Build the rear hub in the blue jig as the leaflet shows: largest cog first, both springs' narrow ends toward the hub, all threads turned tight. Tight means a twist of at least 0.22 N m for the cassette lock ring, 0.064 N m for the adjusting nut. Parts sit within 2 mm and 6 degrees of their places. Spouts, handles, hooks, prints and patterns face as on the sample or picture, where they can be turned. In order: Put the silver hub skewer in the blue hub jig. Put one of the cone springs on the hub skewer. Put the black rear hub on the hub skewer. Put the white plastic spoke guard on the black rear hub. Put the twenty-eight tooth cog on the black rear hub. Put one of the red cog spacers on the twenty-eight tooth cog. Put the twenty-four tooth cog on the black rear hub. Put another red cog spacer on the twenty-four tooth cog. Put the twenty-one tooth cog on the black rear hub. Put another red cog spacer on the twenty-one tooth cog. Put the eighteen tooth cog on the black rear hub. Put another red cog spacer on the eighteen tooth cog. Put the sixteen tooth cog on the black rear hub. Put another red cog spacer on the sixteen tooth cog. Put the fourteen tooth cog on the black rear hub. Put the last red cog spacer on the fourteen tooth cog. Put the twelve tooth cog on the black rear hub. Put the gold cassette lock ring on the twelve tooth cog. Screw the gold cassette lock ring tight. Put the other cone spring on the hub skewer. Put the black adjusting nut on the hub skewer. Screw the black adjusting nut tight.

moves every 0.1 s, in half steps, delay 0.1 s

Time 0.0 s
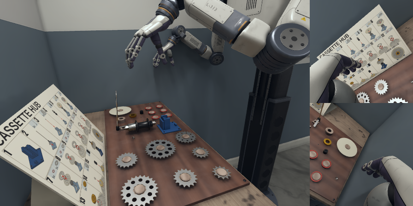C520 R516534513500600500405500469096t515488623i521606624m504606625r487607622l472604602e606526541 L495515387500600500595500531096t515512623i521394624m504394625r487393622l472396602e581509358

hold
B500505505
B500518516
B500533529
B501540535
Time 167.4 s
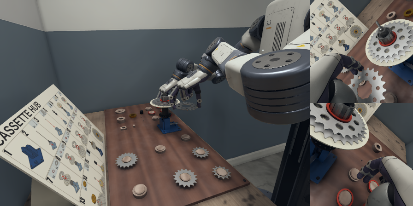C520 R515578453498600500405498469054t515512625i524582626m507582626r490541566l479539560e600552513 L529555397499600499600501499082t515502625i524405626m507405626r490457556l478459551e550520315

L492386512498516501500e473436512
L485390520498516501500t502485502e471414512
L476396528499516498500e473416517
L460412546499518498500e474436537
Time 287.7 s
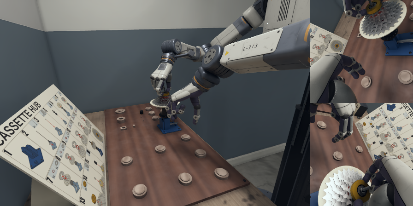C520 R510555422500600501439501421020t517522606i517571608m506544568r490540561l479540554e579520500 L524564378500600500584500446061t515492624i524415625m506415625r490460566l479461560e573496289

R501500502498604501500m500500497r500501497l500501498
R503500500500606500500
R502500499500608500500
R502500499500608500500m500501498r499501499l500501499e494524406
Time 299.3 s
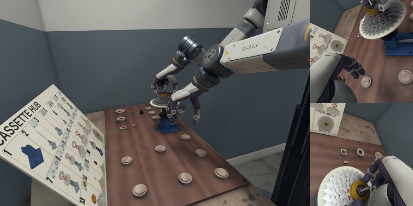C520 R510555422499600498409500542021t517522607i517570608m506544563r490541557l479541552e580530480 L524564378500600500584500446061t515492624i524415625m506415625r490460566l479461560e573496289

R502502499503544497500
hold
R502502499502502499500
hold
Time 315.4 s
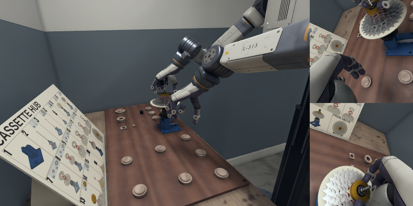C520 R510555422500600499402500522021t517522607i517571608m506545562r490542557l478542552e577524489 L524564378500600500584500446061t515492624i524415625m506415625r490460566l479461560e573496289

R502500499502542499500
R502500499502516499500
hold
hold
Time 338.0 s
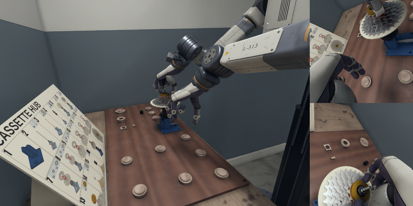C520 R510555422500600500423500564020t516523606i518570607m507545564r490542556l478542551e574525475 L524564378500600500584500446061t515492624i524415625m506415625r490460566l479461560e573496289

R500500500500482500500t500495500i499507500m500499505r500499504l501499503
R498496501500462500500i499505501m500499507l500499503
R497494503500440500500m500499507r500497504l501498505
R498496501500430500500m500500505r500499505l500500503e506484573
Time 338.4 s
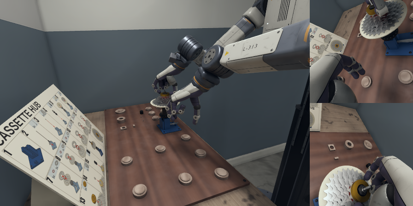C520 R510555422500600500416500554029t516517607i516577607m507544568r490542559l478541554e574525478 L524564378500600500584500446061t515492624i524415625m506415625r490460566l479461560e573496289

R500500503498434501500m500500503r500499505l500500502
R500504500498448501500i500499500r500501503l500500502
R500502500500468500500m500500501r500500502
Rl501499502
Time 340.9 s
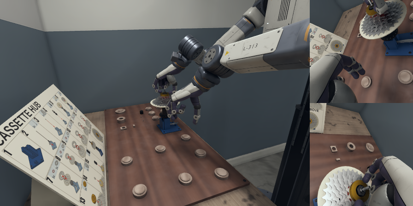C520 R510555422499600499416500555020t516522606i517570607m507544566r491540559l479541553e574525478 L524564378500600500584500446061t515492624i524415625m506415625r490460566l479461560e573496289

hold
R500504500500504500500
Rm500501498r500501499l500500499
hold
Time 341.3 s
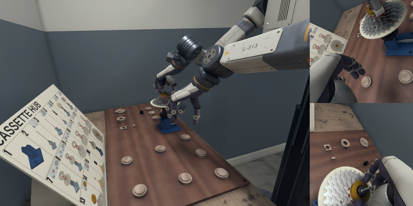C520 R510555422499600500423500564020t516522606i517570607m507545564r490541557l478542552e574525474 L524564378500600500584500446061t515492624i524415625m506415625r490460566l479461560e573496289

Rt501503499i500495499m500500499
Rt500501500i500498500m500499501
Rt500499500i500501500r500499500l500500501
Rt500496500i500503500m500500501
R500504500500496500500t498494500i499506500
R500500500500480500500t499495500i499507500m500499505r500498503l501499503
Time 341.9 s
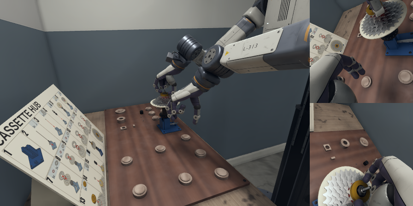C520 R510555422500600500423500564022t516521606i517571607m507545564r490541556l478542552e574525474 L524564378500600500584500446061t515492624i524415625m506415625r490460566l479461560e573496289

R500496500500462500500t500497500m500500506r500499506l500499503e499492543
R500496503500442500500i500502500m500500506r500500505l501498505
R500496503500430500500m500500506r500499503l500500503
R500500503499432498500r500500502l500500502
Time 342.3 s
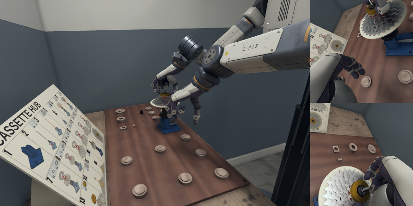C520 R510555422500600500410500544029t516517607i516578607m507544569r490540561l478540555e574524481 L524564378500600500584500446061t515492624i524415625m506415625r490460566l479461560e573496289

R498502501499448498500r500500502l500500502
R499502498500470500500r500500502
R500500497498488501500m500500501r500500502
hold
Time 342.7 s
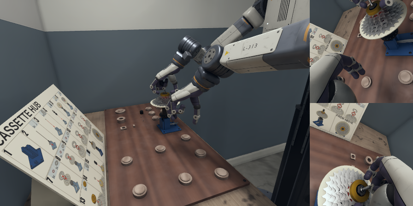C520 R510555422500600500400500508029t516516607i516578607m507544573r490539564l478540558e576522491 L524564378500600500584500446061t515492624i524415625m506415625r490460566l479461560e573496289

R498500501500500500500r500501501l501499501
Rr500501501
hold
Rt501505500i500495501
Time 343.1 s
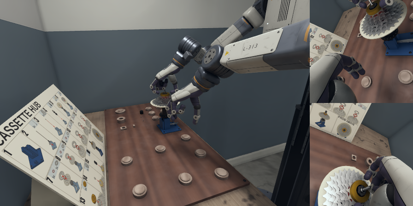C520 R510555422500600500400500507029t516516607i516578607m507544574r490540566l479539559e576522492 L524564378500600500584500446061t515492624i524415625m506415625r490460566l479461560e573496289

hold
Ri501495500
Rt501503500i501495500
R500502500500512500500t500502500i500495500e496498493
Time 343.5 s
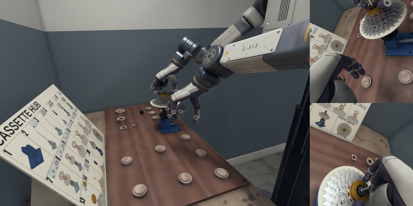C520 R510555422500600500400500507022t517521607i517572608m507544574r490540566l479539559e576522492 L524564378500600500584500446061t515492624i524415625m506415625r490460566l479461560e573496289

R502502499500534500500i500495500
R502502499500552500500t500498499i500498499
R503504497500558500500t501502499i501497498m500500498r500500498l500500499
R503504500500546500500m500500497r500500497l500500497
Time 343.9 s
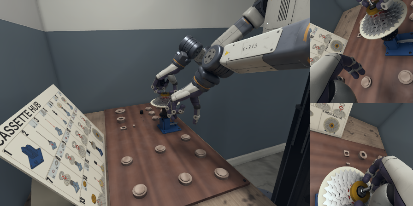C520 R510555422500600500405500532022t515520606i517570608m507544574r490540566l479539559e575523487 L524564378500600500584500446061t515492624i524415625m506415625r490460566l479461560e573496289

R503504500500524500500m500500497
Rm500500497r500500497l501500497
R501504502m500500497
hold
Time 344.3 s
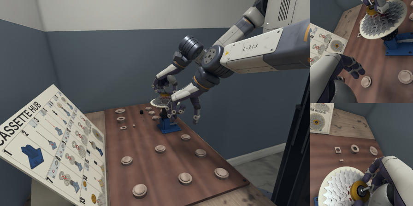C520 R510555422499600499411500546021t516521607i517571607m507544570r490540562l479539556e575524481 L524564378500600500584500446061t515492624i524415625m506415625r490460566l479461560e573496289

R500504500502502499500t501503499i500495499m500500497r500501498l500501498
R500504500502512499500
R500504500500522500500t501504499i500494499m500500497r500500497l500501498
R502504499499530498500
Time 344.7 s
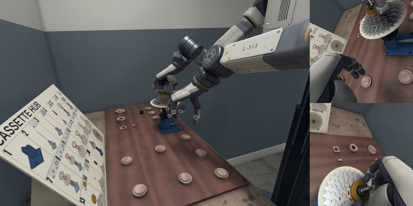C520 R510555422499600500414500550021t516522607i517570607m507544567r490541560l479540554e574525480 L524564378500600500584500446061t515492624i524415625m506415625r490460566l479461560e573496289

R502504499499528498500t502504498m500500497r499501497l500501498e494500474
R500504500502518499500
R500504500502508499500
Rm500501499r500501499l500501499
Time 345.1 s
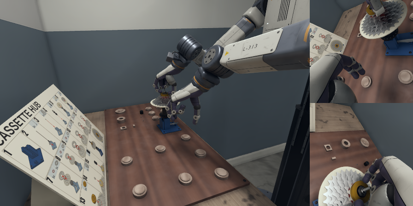C520 R510555421500600500422500563020t516522606i517570607m507544564r490541557l478541552e573525475 L524564378500600500584500446061t515492624i524415625m506415625r490460566l479461560e573496289

hold
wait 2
Rt501502499i500497499
Rt500499500i500499500
Rt500498500i500502500
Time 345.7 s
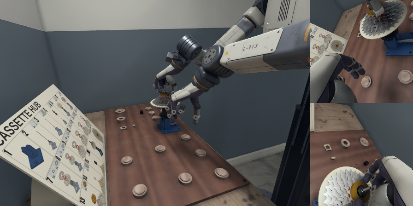C520 R510555421500600500423500564020t516522606i517570607m507545563r490542556l478542551e573525475 L524564378500600500584500446061t515492624i524415625m506415625r490460566l479461560e573496289

R501504502500498500500t498495500i500504500
R501502502500482500500t499495500i499507500m500499503r500499502l500499501
R500496500500462500500t500496500i499506500m500499507r500497503l501498505
R498496501500440500500m500498507r500499506l500499503
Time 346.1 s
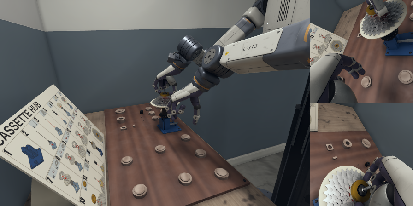C520 R510555422500600500418500557027t515517606i516575607m507544565r490541557l478541552e574525476 L524564378500600500584500446061t515492624i524415625m506415625r490460566l479461560e573496289

R498496501500430500500t501499500m500500506l501499505
R500500503500432500500i500500501m500500504r500499503l500499504e508484569
R500502500497448500500m500500503r500500502
R500504500497468500500r500500502l500499502
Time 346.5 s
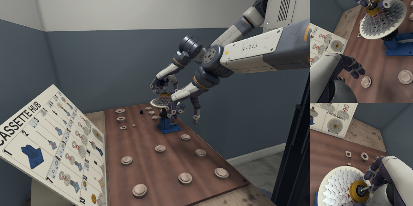C520 R510555422500600501401500516029t516516607i516577607m507543572r490540563l478540558e575523488 L524564378500600500584500446061t515492624i524415625m506415625r490460566l479461560e573496289

Rr500500502
R500500500r500500502l501500501
Rm500500501r500500502
hold
Rt501505500i501495500
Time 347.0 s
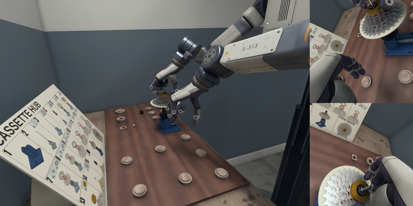C520 R510555422500600499400500507029t516516607i516577608m507543574r490540566l479539559e576522492 L524564378500600500584500446061t515492624i524415625m506415625r490460566l479461560e573496289

hold
Ri501495500
Rt500503500i500495500
R500500500500512500500i500495500
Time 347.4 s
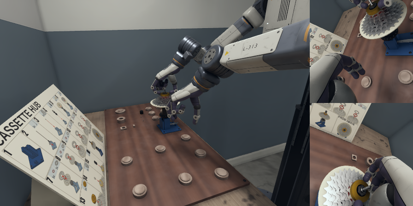C520 R510555422500600499400500507021t517521607i517572608m507543574r490540566l479539559e576522492 L524564378500600500584500446061t515492624i524415625m506415625r490460566l479461560e573496289

R500502500500534500500i499500500
R502502499500552500500t500498499i500498499
R502502499502558499500t501501499i501496498m500500498r500501498l500500499e491510445
R502502499502546499500m500500497r500500497l500500497
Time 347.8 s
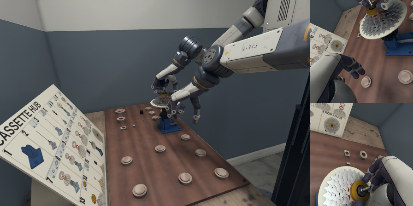C520 R510555422500600499405500532021t516521606i517571608m507543574r490540566l479539559e576524487 L524564378500600500584500446061t515492624i524415625m506415625r490460566l479461560e573496289

R502502499503524500500t501503500m500500497
Rm500500497r500500497
Rm500500497r500500497l500500498
Rt501503499i500495499m500500497l501501498
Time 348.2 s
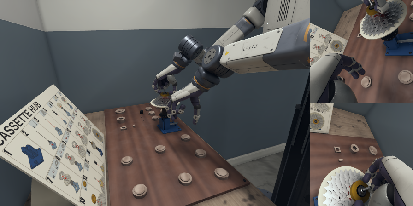C520 R510555422500600500411500546020t516521607i517571607m507543570r490540562l479539557e574524481 L524564378500600500584500446061t515492624i524415625m506415625r490460566l479461560e573496289

Ri500496499
Rt500501500i500498500m500500501r500500501l500500501
R501504502t500499500i500501500m500500502
Rt499496500i500503500
Rt499494501i500505500
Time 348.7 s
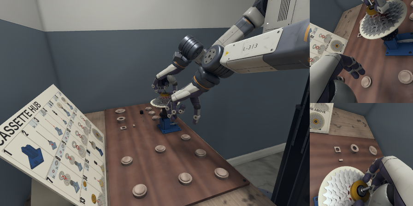C520 R510555422500600500411500546021t515521607i517571607m507543570r490540562l479540556e574524481 L524564378500600500584500446061t515492624i524415625m506415625r490460566l479461560e573496289

Rt500496500
Ri500503500m500500501r500500501l500500501
Ri499502500m500500502r500500502l500500502
R500500500498498501500m500500503
R498500501500484500500r500500502l500500502
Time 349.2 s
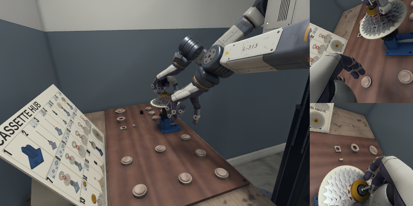C520 R511555422500600500411500546028t515517607i517576607m507543571r490540563l478539557e574524481 L524564378500600500584500446061t515492624i524415625m506415625r490460566l479461560e573496289

R498500501500468500500t501500500m500500502r500500502
R497498500500450500500
R500500500500440500500l501500501
R500500500500444500500
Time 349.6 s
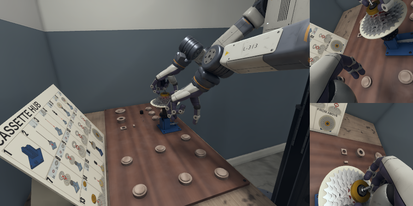C520 R510555422500600500404500528029t516517607i516577607m507543574r490540565l478539559e575523486 L524564378500600500584500446061t515492624i524415625m506415625r490460566l479461560e573496289

R498500501497456500500e503482544
R498500501497474500500
hold
R502502499500498500500
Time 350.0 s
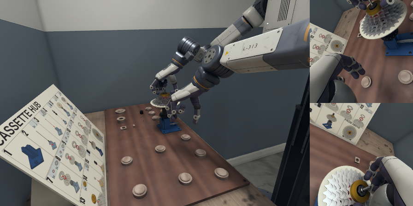C520 R510555422500600500400500496029t516517607i516577607m507543574r490540566l479539560e576520495 L524564378500600500584500446061t515492624i524415625m506415625r490460566l479461560e573496289

hold
hold
R499500498t500505500i500495501
hold
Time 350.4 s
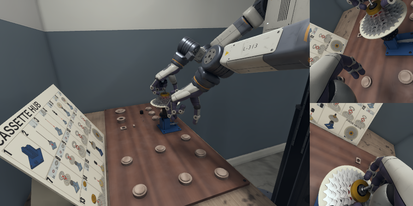C520 R510556422500600500400500495028t516517607i516577607m507543574r490540566l479539560e576520495 L524564378500600500584500446061t515492624i524415625m506415625r490460566l479461560e573496289

R499500498i501495500
R499500498t501503500i501495500
Ri501495500
R500500500500502500500t500497500i500499500
R500500500500514500500t500502499i500496498m500500499r500500499l500500499
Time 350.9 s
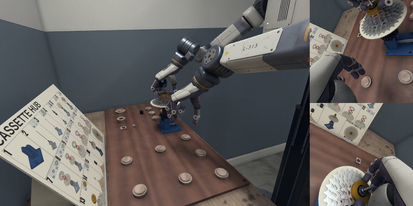C520 R510556422500600500400500496020t516521607i517570608m507543574r490540566l479539560e576520495 L524564378500600500584500446061t515492624i524415625m506415625r490460566l479461560e573496289

R502500499500526500500t500508498i501492496m500500497r500500497l500500497
R502500499500536500500t501512497i502488495
R501500502500538500500m500500497r500500497l501500497
R501500502501540502500t504513496i502486494m500500497r500500497l501500498
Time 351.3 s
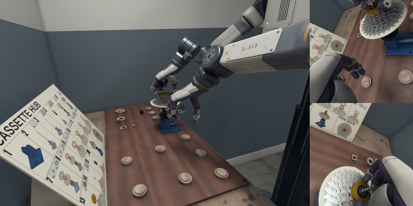C520 R510555421500600499401500511020t514522607i517570608m507543572r490540563l479539557e576522491 L524564378500600500584500446061t515492624i524415625m506415625r490460566l479461560e573496289

R500500500501540502500m500500497r500500497l501500498
R500500500500540500500m500500497r500500497l500500498
R502500499500540500500m500500497r500500497l500500498e491504461
R502500499502540499500
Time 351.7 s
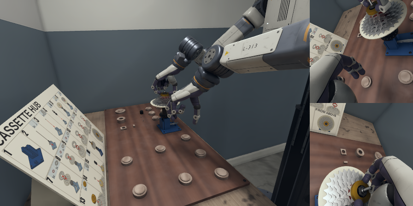C520 R510555422500600499407500537019t517522607i517569608m507543568r491540560l479540555e575524483 L524564378500600500584500446061t515492624i524415625m506415625r490460566l479461560e573496289

R500500500502534499500i502486494m500500497r499501498l500501498
R501502502500524500500
hold
Rt509512496m500501498r500501499l500501499
